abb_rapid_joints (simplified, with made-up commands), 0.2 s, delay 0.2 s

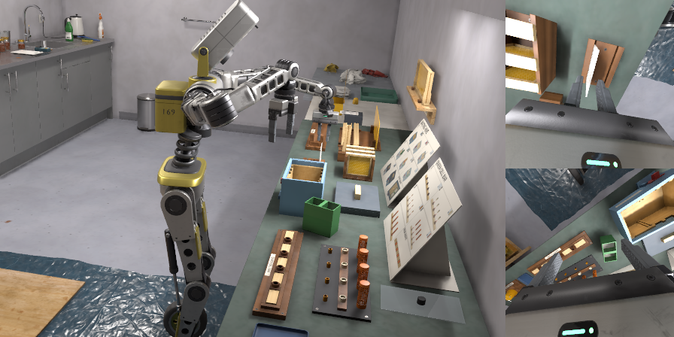R joints 128 71 -100 119 -66 107 -100, 330 -300 328, 0 0 -100, 49 87 0, 110. L joints 93 43 -99 68 -85 84 -75, 549 312 148, 0 0 -100, -99 16 0, 25. Torso joints 483. Base. Camera 242 -1986 810, 0 94 -34, 100 2 6
T_ROB_R: MoveAbsJ [128.2,71.3,-99.8,118.9,-65.9,107.1,-100.3], v10, fine, tool0;
T_ROB_R: g_MoveTo 110.0;
T_ROB_L: MoveAbsJ [92.8,43.3,-99.1,68.1,-85.4,84.2,-74.9], v10, fine, tool0;
T_ROB_L: g_MoveTo 25.0;
Set_torso [482.9];
Set_base [0.0,0.0,0.0];

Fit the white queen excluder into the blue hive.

T_ROB_R: MoveAbsJ [128.2,71.3,-99.8,118.8,-65.9,107.1,-100.4], v10, fine, tool0;
T_ROB_L: MoveAbsJ [91.0,44.4,-101.8,69.9,-85.6,78.8,-74.3], v150, fine, tool0;
